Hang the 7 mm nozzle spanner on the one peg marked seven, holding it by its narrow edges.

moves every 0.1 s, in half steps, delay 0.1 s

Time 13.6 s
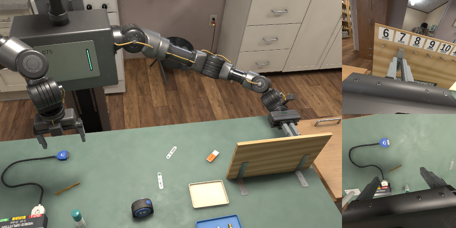C546 R419680391500600500597500525110e365577412 L623693407514500401401500486013e555684505

hold
L500498500
L500498500
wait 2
L501500498
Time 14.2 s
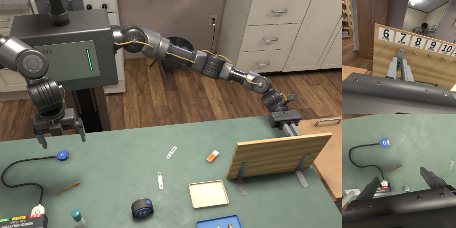C546 R419680391500600500597500525110e365577412 L623693407514500401401500486013e555684505

L504500498
L505500496
L503498492
L502498489
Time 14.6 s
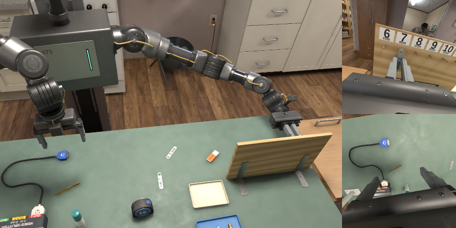C546 R419680391500600500597500525110e365577412 L624693406514500401401500486013e555683503

L501500487
L501500487
L501500487
L501500487
